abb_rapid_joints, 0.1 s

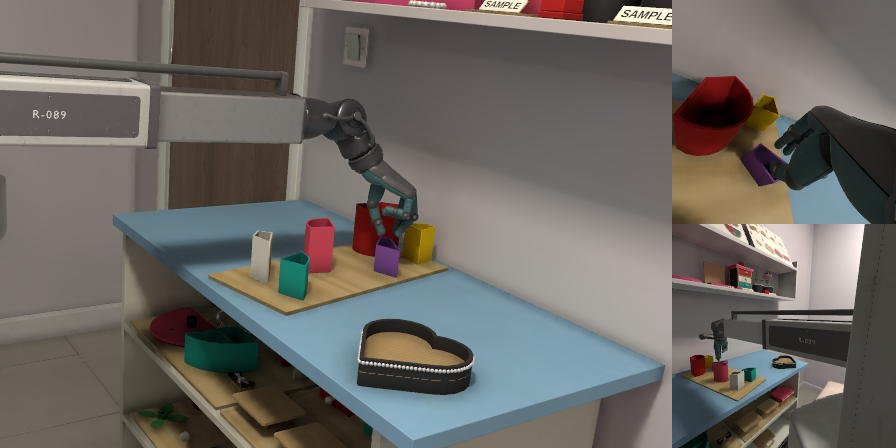R joints -37 88 238 -17 -55 30, 724 479 87, 0 0 -100, 97 23 0, 16, tips 15 32 122, 24 63 123, 6 63 123, -8 31 78, -18 32 71. Torso joints 615. Base. Camera 691 -989 490, -5 96 -27, 99 7 8
MoveAbsJ [-37.4,87.9,238.0,-17.1,-54.5,29.9], vmax, fine, tool0;
g_MoveTo 15.9;
Set_thumb [15.5,32.3,122.4];
Set_index [23.8,63.4,123.0];
Set_middle [6.2,63.0,122.6];
Set_ring [-8.3,31.0,77.8];
Set_little [-18.3,32.3,70.6];
Set_torso [615.2];
Set_base [0.0,0.0,0.0];

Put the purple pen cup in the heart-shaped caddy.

MoveAbsJ [-36.7,87.6,243.7,-17.0,-54.2,30.1], vmax, fine, tool0;
g_MoveTo 16.0;
Set_thumb [15.4,32.4,122.4];
Set_index [23.8,62.8,122.9];
Set_middle [6.4,63.3,123.0];
Set_ring [-8.4,30.7,77.3];
Set_little [-17.9,32.7,71.0];
Set_base [0.0,-0.2,0.0];
